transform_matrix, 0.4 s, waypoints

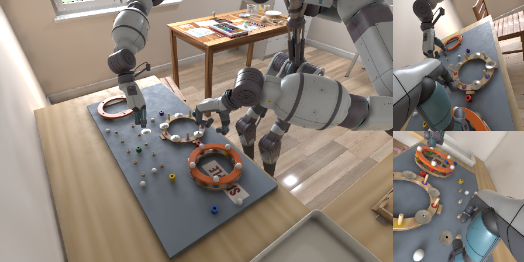R 743 -90 830, 1 2 -100, 26 97 2, 24, tips 24 27 133, 25 89 136, 8 54 93. L 579 165 883, 2 -2 -100, -42 90 -3, 25, tips 24 -27 134, 25 -90 135, 9 -54 93. Base. Camera 989 676 1428, -43 -63 -64, -82 57 -1
right matrix: -0.966 0.257 0.008 0.743 0.257 0.966 0.021 -0.090 -0.002 0.022 -1.000 0.830; gripper: 0.024; thumb: 0.024 0.027 0.133; index: 0.025 0.089 0.136; middle: 0.008 0.054 0.093
left matrix: -0.905 -0.425 0.016 0.579 -0.425 0.905 -0.022 0.165 -0.005 -0.027 -1.000 0.883; gripper: 0.025; thumb: 0.024 -0.027 0.134; index: 0.025 -0.090 0.135; middle: 0.009 -0.054 0.093
base: 0.000 0.000 0.000

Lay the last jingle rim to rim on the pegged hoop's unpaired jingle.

right matrix: -0.966 0.257 0.008 0.737 0.257 0.966 0.020 -0.087 -0.003 0.021 -1.000 0.773; thumb: 0.024 0.028 0.133; index: 0.024 0.089 0.136; middle: 0.008 0.054 0.092
left matrix: -0.905 -0.425 0.015 0.579 -0.425 0.905 -0.022 0.166 -0.004 -0.027 -1.000 0.883; middle: 0.009 -0.054 0.092
